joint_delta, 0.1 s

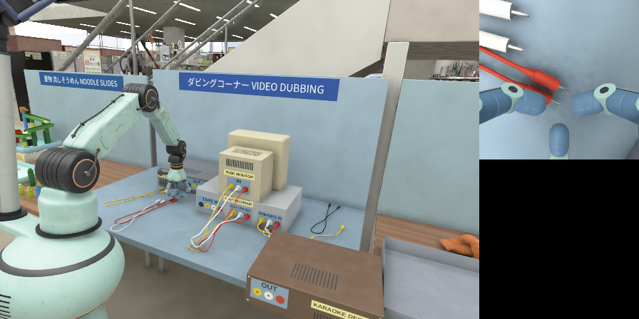R joints -7 50 85 -2 39 25, 551 72 21, -1 -1 -100, 96 -29 -1, 25, tips 0 -21 132, 18 10 132, -18 10 133. Torso joints 295. Base. Camera -498 -753 622, 87 41 -29, 43 -90 4

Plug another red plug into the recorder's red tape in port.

R497515489500494498499t500499500i500500500m500500500
